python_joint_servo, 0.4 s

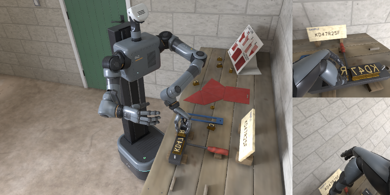R joints 17 17 36 122 75 -78 46, 560 -312 355, 29 94 -16, 95 -27 13, 96, tips 17 -13 122, 29 106 123, 6 107 125, -18 107 121. L joints 76 23 -75 86 -145 79 -45, 579 -124 98, 29 -45 -85, -77 -64 8, 16, tips 17 -24 123, 25 -68 124, 6 -45 63, -14 -43 57. Torso joints 637. Base. Camera 1228 -823 1056, -65 47 -60, 63 77 -8
right.servo_j([0.290, 0.301, 0.624, 2.124, 1.300, -1.353, 0.805])
right.gripper.move(0.096)
right.move_thumb(0.017, -0.013, 0.122)
right.move_index(0.029, 0.106, 0.123)
right.move_middle(0.006, 0.107, 0.125)
right.move_ring(-0.018, 0.107, 0.121)
left.servo_j([1.329, 0.404, -1.305, 1.507, -2.528, 1.387, -0.792])
left.gripper.move(0.016)
left.move_thumb(0.017, -0.024, 0.123)
left.move_index(0.025, -0.068, 0.124)
left.move_middle(0.006, -0.045, 0.063)
left.move_ring(-0.014, -0.043, 0.057)
torso.move(0.637)
base.move(0.000, 0.000, 0.000)

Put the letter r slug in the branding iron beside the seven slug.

right.servo_j([0.289, 0.301, 0.624, 2.125, 1.301, -1.353, 0.806])
left.servo_j([1.329, 0.374, -1.310, 1.469, -2.544, 1.380, -0.784])
left.gripper.move(0.001)
left.move_thumb(0.019, -0.039, 0.120)
left.move_index(0.024, -0.055, 0.120)
left.move_ring(-0.013, -0.043, 0.057)
